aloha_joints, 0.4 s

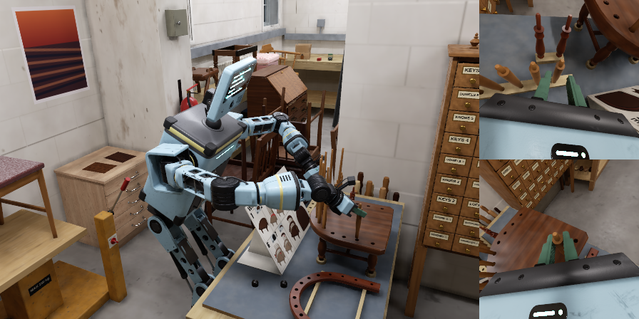R joints 121 30 -94 62 -76 37 -12, 775 -146 1048, 63 52 -58, 63 -78 -1, 16. L joints 111 66 -103 118 -141 38 57, 571 265 898, 71 -28 -65, -36 -93 0, 30. Torso joints 407. Base. Camera 890 -1379 1755, -40 83 -39, 91 42 -2
[1.934, 1.147, -1.790, 2.055, -2.468, 0.666, 0.988, 0.28, 2.116, 0.517, -1.635, 1.077, -1.324, 0.639, -0.206, 0.15, 0.407, 0.000, 0.000, 0.000]

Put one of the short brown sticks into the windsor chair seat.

[1.934, 1.147, -1.790, 2.055, -2.468, 0.666, 0.988, 0.28, 2.103, 0.517, -1.637, 1.073, -1.331, 0.625, -0.216, 0.00, 0.407, 0.000, 0.000, 0.000]
